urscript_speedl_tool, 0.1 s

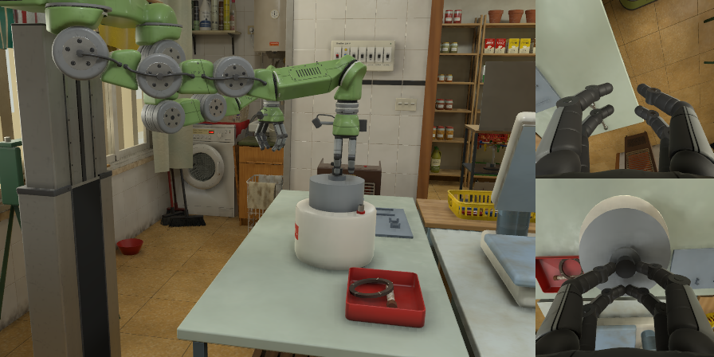R 209 251 1282, 0 100 2, 19 -2 98, 24, tips 18 -18 147, 18 22 147, -18 7 143, -18 -6 143. L 15 272 1810, 0 100 0, -84 0 54, 33, tips 18 24 147, 18 -25 147, -18 -24 147, -18 24 146. Base. Camera 503, 0 21 98, 100 -1 0

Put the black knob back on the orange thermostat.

speedl(in_tool([0.000, 0.000, 0.000, 0.00, 0.00, 0.00]), a=5) # right
rq_move(202) # right
set_thumb([0.000, -0.021, 0.003]) # right
set_index([0.000, 0.012, 0.002]) # right
set_middle([0.000, 0.009, 0.003]) # right
set_ring([0.000, 0.000, 0.000]) # right
speedl(in_tool([0.000, 0.000, 0.000, 0.00, 0.00, 0.00]), a=5) # left
rq_move(187) # left
set_thumb([0.000, 0.000, 0.000]) # left
set_index([0.000, 0.000, 0.000]) # left
set_middle([0.000, 0.000, 0.000]) # left
set_ring([0.000, 0.000, 0.000]) # left
set_base([0.000, 0.000, 0.00])
